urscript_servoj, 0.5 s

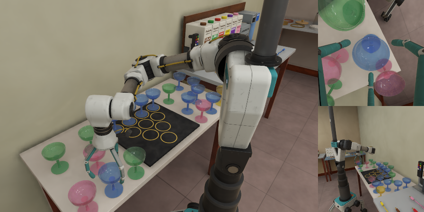R joints 72 17 -88 116 71 -95 8, 434 83 112, 0 0 -100, 0 100 0, 114, tips 0 -63 200, 55 32 200, -55 31 200. Torso joints 346. Base. Camera 137 582 771, 18 -82 -55, -98 -22 0
servoj([1.2619, 0.2896, -1.5430, 2.0289, 1.2311, -1.6528, 0.1462])
rq_move(89)
set_thumb([0.000, -0.063, 0.200])
set_index([0.055, 0.032, 0.200])
set_middle([-0.055, 0.031, 0.200])
set_torso([0.346])
set_base([0.000, 0.000, 0.0000])

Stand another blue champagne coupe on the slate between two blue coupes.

servoj([1.2606, 0.2891, -1.5439, 2.0291, 1.2298, -1.6527, 0.1470])
rq_move(150)
set_thumb([0.000, -0.048, 0.200])
set_index([0.041, 0.023, 0.200])
set_middle([-0.041, 0.023, 0.200])
set_base([0.000, 0.000, -0.0001])
